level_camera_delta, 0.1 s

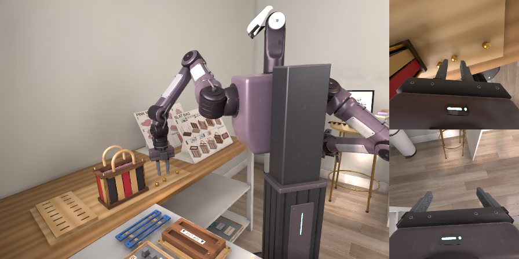R 711 548 1198, 48 73 49, 71 0 -70, 110. L -176 484 990, 0 100 0, 92 0 38, 30. Base. Camera 542, -2 27 96, 100 6 0

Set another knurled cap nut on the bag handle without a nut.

R500500500500500500500 L500501500500500500500 B500500500
